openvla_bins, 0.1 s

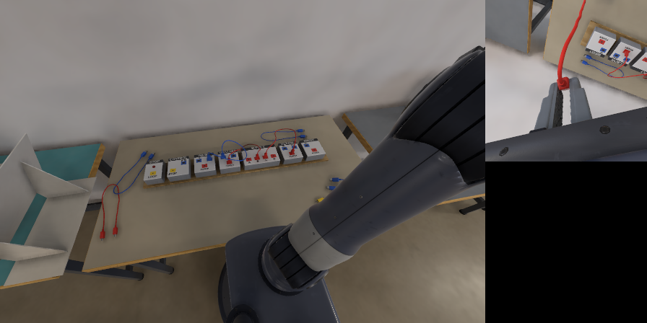R 505 -181 471, 2 13 99, -69 72 -8, 12. Base. Head -10 54. Camera 770, 0 -59 -81

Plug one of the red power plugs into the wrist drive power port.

127 127 121 127 128 123 0 128 128 128 128 128
